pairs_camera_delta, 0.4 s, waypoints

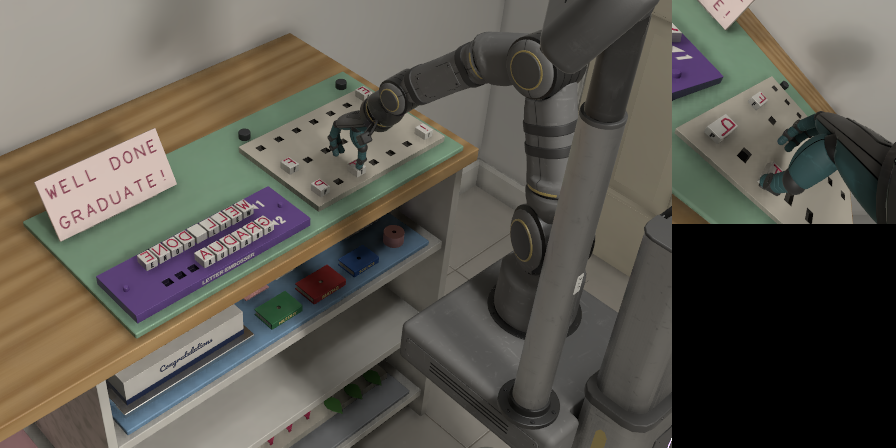R 23 -122 1781, -4 75 66, -68 -50 54, 43, tips 13 11 105, 18 67 105, 3 67 105. Base. Camera 1146, 3 -75 -66

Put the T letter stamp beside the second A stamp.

position x=+15 y=-2 z=+10 rotation rx=+0.1 ry=+0.1 rz=-0.2 grip=+1 thumb thumb_x=+0 thumb_y=+0 thumb_z=+0 index index_x=+0 index_y=+0 index_z=+0 middle middle_x=+0 middle_y=+0 middle_z=+0 | base forward=+0 left=+0 turn_left=+0.0
